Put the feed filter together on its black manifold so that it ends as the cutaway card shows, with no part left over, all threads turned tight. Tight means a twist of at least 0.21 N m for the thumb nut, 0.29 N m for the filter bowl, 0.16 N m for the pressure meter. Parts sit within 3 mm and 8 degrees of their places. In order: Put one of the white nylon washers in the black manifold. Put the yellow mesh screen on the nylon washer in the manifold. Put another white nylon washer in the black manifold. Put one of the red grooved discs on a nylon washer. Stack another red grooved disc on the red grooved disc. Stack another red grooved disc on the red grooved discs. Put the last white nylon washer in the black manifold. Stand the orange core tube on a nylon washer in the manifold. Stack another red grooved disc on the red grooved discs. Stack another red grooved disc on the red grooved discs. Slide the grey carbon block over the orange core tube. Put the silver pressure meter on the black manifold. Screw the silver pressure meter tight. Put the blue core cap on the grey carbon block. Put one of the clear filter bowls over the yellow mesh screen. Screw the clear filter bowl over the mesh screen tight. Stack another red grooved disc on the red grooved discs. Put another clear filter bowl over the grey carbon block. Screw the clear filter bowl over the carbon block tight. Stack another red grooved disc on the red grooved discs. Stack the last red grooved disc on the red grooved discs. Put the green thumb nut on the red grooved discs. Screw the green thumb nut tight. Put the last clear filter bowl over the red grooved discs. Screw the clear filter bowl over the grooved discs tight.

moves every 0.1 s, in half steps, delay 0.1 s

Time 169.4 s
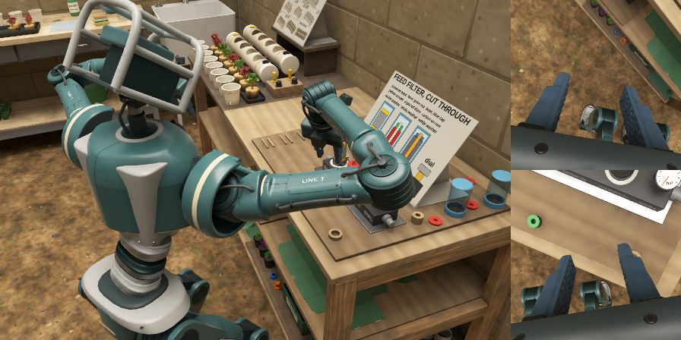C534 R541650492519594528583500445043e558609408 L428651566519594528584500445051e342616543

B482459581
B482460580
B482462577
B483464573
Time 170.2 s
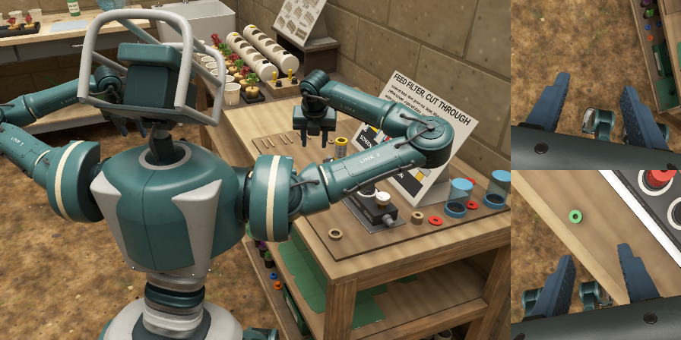C534 R532650509505594533599500486043e583609440 L398651528505594534599500486051e330616472

B488473554
B489476549
B490479543
B490482538
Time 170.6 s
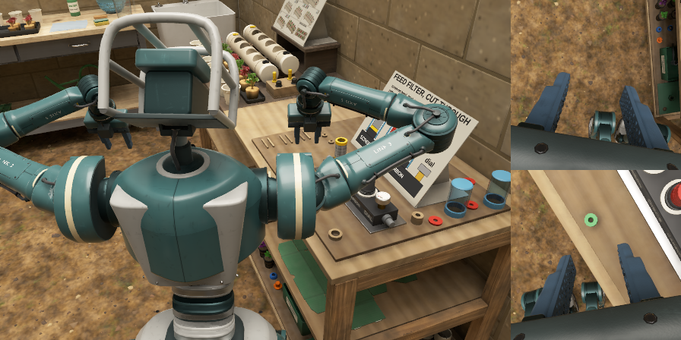C534 R526650515499594534600500503043e588609453 L391651511499594534600500503051e333616448

B491484532
B493487526
B495490520
B497493515
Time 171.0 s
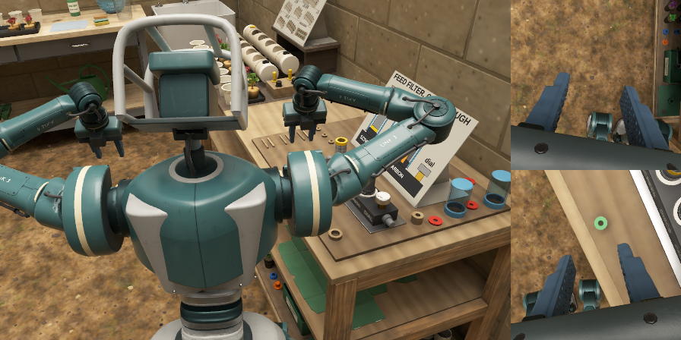C534 R524650516497594534599500510043e590609460 L390651503497594534599500510051e336616435

B498496509
hold
hold
hold
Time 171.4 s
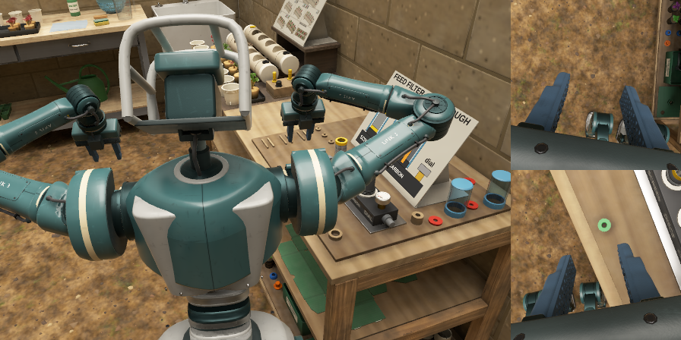C534 R523650517496594534599500512043e590609461 L389651500496594534599500512051e337616432

R508476503500500500529
R525452506500502500500
R557442515500510500500
R591450525500518500500
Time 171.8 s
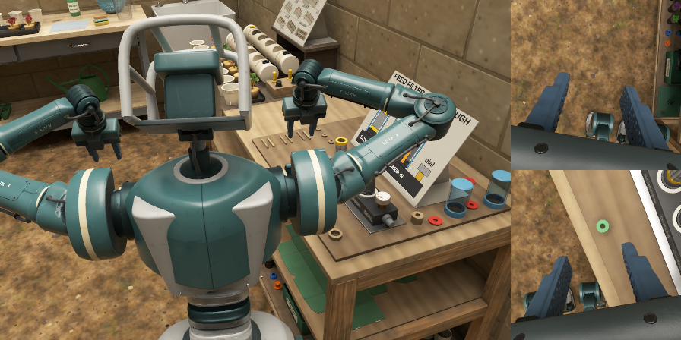C534 R526644518496594534599500511060e591609459 L389651500496594534599500512051e337616432

R614462530500522500500
R625476531501522498500
R630482527501522498500
R632484523501524498500e516522468
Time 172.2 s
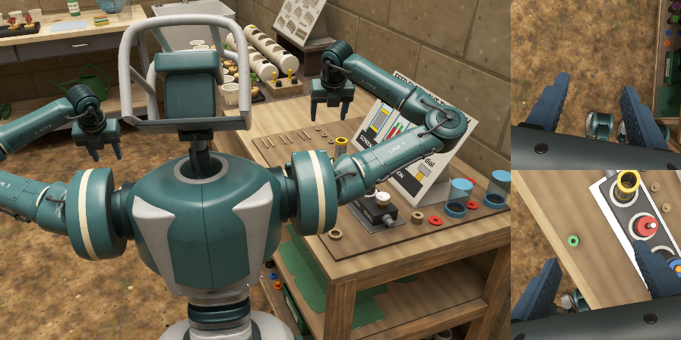C534 R550637523501594534600501496072e596616452 L389651500496594534599500512051e337616432

R633484515499524497500
R634484506499524497500
R635486494501524498500
R633486486501524498500
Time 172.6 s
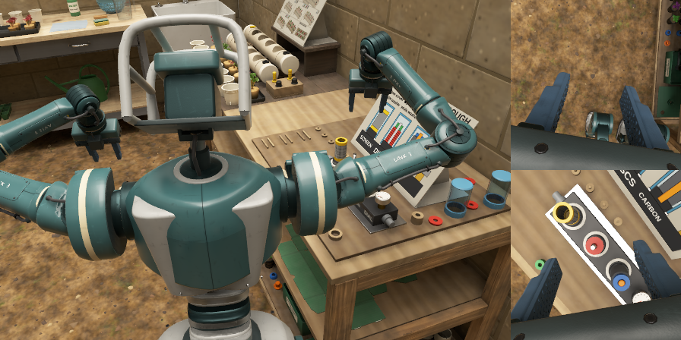C534 R578633525506594533598501480072e598621446 L389651500496594534599500512051e337616432

R634484477501524498500
R631484470499524497500
R630486465499524497500
R628486461500524496500
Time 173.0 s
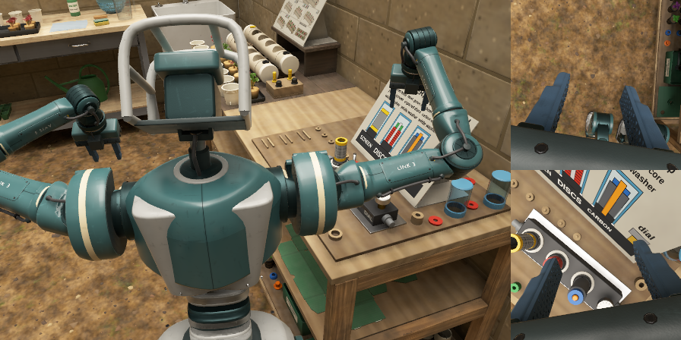C534 R608630519512594531592501462072e600625442 L389651500496594534599500512051e337616432

R629486459500524496500
R629486459499524497500
R629488459499526497500
R627490458499526497500
